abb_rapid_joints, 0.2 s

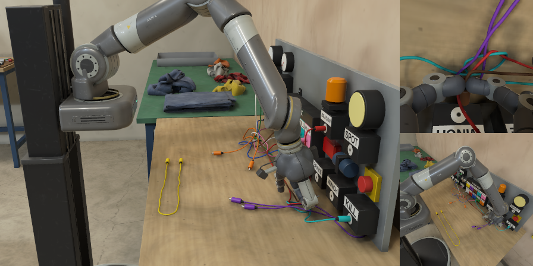R joints 12 55 -29 94 53 50 169, 635 -280 39, 30 14 -94, -14 99 10, 0, tips 0 -13 158, 30 95 177, 0 9 159, -30 94 176. Torso joints 797. Base. Camera 294 -1254 573, 6 95 -32, 100 -7 -1
MoveAbsJ [12.2,55.2,-28.6,93.5,52.8,49.8,169.3], vmax, fine, tool0;
g_MoveTo 0.0;
Set_thumb [0.0,-13.5,157.9];
Set_index [30.3,94.8,176.7];
Set_middle [0.0,9.0,159.4];
Set_ring [-30.3,93.8,176.1];
Set_torso [797.0];
Set_base [0.0,0.0,0.0];

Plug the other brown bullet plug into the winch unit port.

MoveAbsJ [10.1,56.6,-31.2,91.8,53.7,52.0,169.6], vmax, fine, tool0;
Set_thumb [0.0,-9.5,155.8];
Set_index [30.3,94.6,176.8];
Set_middle [0.0,2.0,156.4];
Set_ring [-30.3,92.8,177.1];
Set_base [0.1,0.0,0.0];
